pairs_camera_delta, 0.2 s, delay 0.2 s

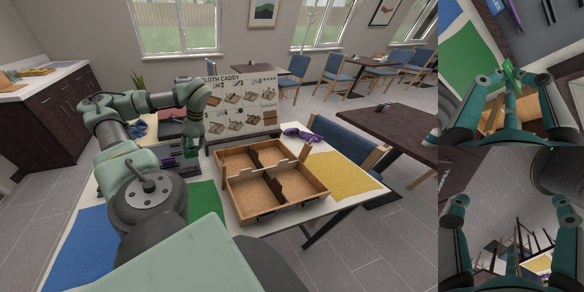R 481 403 -6, 0 76 64, -53 -55 65, 142, tips 0 -82 147, 71 41 147, -71 41 147. L -118 17 614, -20 79 58, -29 -62 73, 0, tips 0 11 147, 5 -4 146, -5 -5 146. Base. Head 58 40. Camera 546, 0 -76 -64

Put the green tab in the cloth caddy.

R: position x=+0 y=+0 z=+0 rotation rx=+0.1 ry=+0.0 rz=+0.0 | L: position x=+51 y=-7 z=+6 rotation rx=+0.0 ry=+0.0 rz=+0.0 grip=+19 thumb thumb_x=+0 thumb_y=-22 thumb_z=-13 index index_x=-24 index_y=+15 index_z=-19 middle middle_x=+23 middle_y=+15 middle_z=-20 | base forward=+0 left=+0 turn_left=+0.0
